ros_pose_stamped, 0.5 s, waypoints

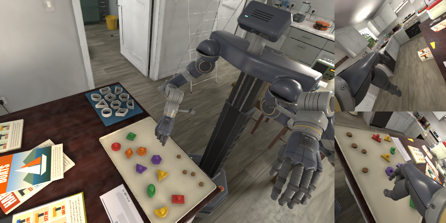R 432 -70 64, 1 0 -100, 85 52 1, 19, tips 15 23 125, 15 70 126, 6 43 74, -10 40 66, -21 39 59. L 489 382 409, 40 15 -91, -85 -31 -42, 96, tips 15 12 123, 21 -106 124, 4 -106 125, -13 -107 122, -28 -104 102. Base. Camera 880 356 821, -53 -52 -67, -77 63 12
right_pose: {position: {x: 0.4321, y: -0.0704, z: 0.0638}, orientation: {x: 0.491, y: 0.871, z: 0.003, w: 0.003}}
right_gripper: {position: 0.0186}
right_thumb: {thumb_x: 0.0153, thumb_y: 0.0232, thumb_z: 0.1246}
right_index: {index_x: 0.0151, index_y: 0.0705, index_z: 0.1258}
right_middle: {middle_x: 0.0061, middle_y: 0.0433, middle_z: 0.0740}
right_ring: {ring_x: -0.0100, ring_y: 0.0401, ring_z: 0.0660}
right_little: {little_x: -0.0215, little_y: 0.0390, little_z: 0.0592}
left_pose: {position: {x: 0.4893, y: 0.3815, z: 0.4091}, orientation: {x: -0.799, y: 0.561, z: -0.123, w: 0.178}}
left_gripper: {position: 0.0960}
left_thumb: {thumb_x: 0.0151, thumb_y: 0.0120, thumb_z: 0.1231}
left_index: {index_x: 0.0211, index_y: -0.1057, index_z: 0.1242}
left_middle: {middle_x: 0.0040, middle_y: -0.1062, middle_z: 0.1253}
left_ring: {ring_x: -0.0125, ring_y: -0.1069, ring_z: 0.1215}
left_little: {little_x: -0.0281, little_y: -0.1044, little_z: 0.1022}
base: {forward: 0.0000, left: 0.0000, turn_left: 0.000}

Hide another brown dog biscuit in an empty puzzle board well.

right_pose: {position: {x: 0.4073, y: 0.0182, z: 0.0361}, orientation: {x: 0.465, y: 0.885, z: 0.012, w: 0.005}}
right_thumb: {thumb_x: 0.0148, thumb_y: 0.0227, thumb_z: 0.1246}
right_index: {index_x: 0.0149, index_y: 0.0698, index_z: 0.1257}
right_middle: {middle_x: 0.0060, middle_y: 0.0434, middle_z: 0.0741}
right_ring: {ring_x: -0.0101, ring_y: 0.0401, ring_z: 0.0657}
right_little: {little_x: -0.0211, little_y: 0.0390, little_z: 0.0591}
left_pose: {position: {x: 0.4893, y: 0.3820, z: 0.4092}, orientation: {x: -0.799, y: 0.561, z: -0.124, w: 0.178}}
base: {forward: 0.0001, left: 0.0000, turn_left: 0.000}
